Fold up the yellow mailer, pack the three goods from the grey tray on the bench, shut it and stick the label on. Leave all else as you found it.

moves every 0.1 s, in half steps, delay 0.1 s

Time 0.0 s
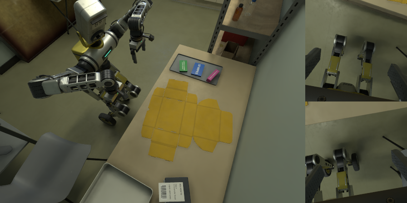C559 R447686360500600500460500408110e375631349 L474672436500600500460500408110e483629507

hold
R500496500 L500496500
R500484500e500484500 L500484500e500484500
R500468500e500466500 L500468500e500466500
R500454500e500456500 L500454500e500456500
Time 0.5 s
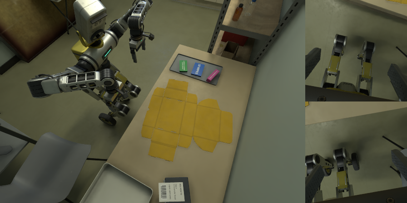C559 R447683360500600500460500408110e375630349 L474669436500600500460500408110e483628507

R500446500e499454502 L500448500e498454499
R500448500e499456502 L500448500e498456499
R500458500e500458500 L500456500e500458500
R500462500e500458500 L500460500e500458500
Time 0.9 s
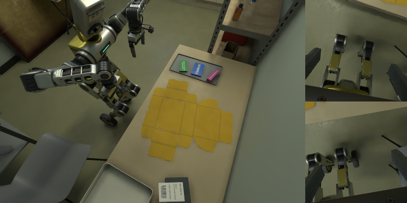C559 R447671360500600500460500408110e375618349 L474657436500600500460500408110e482616507

R500460500e500458500 L500460500e500458500
R500458500e500458500 L500460500e500458500
R500462500e501460498 L500462500e502460501
R500472500e501462496 L500472500e504462501
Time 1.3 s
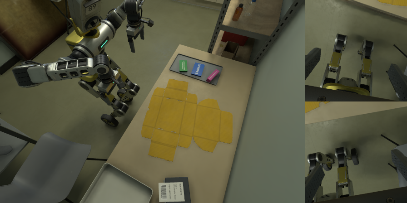C559 R447662360500600500460500408110e375609349 L474649437500600500460500408110e483607507

R500486500e501478498 L500486500
hold
hold
hold
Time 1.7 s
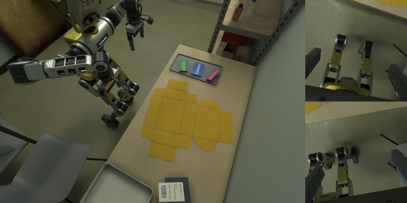C559 R447661360500600500460500408110e375606349 L474647436500600500460500408110e483604507

hold
hold
B500500495
B500500486
B500500474
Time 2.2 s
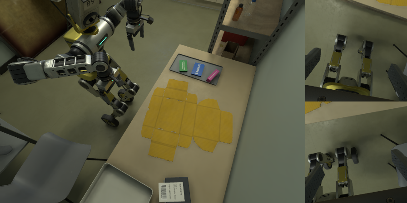C559 R446661360500600500460500408110e375606349 L474647436500600500460500408110e483604507

R498500499 L499500497 B500500462
B500500451
R498500499 B500500442
R498500499 B500500434
